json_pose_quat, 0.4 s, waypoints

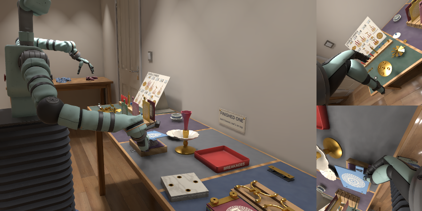R 434 -461 888, 62 78 -12, -8 -9 -99, 0, tips 11 34 104, 17 43 105, 4 45 105. L 378 413 1105, 0 0 -100, -100 0 0, 81, tips 13 10 103, 18 -89 104, 3 -90 105. Base. Camera -22 -1409 1289, 46 86 -23, 88 -47 0
{"right": {"position": [0.434, -0.461, 0.888], "rotation": [0.626, -0.707, 0.247, -0.217], "gripper": 0.000, "thumb": [0.011, 0.034, 0.104], "index": [0.017, 0.043, 0.105], "middle": [0.004, 0.045, 0.105]}, "left": {"position": [0.378, 0.413, 1.105], "rotation": [0.000, -0.707, 0.708, 0.000], "gripper": 0.081, "thumb": [0.013, 0.010, 0.103], "index": [0.018, -0.089, 0.104], "middle": [0.003, -0.090, 0.105]}, "base": [0.000, 0.000, 0.000]}

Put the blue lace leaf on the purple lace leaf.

{"right": {"position": [0.434, -0.425, 0.881], "rotation": [0.651, -0.684, 0.257, -0.205], "thumb": [0.016, 0.064, 0.086], "index": [0.016, 0.023, 0.094], "middle": [0.004, 0.034, 0.099]}, "base": [-0.001, -0.001, 0.000]}
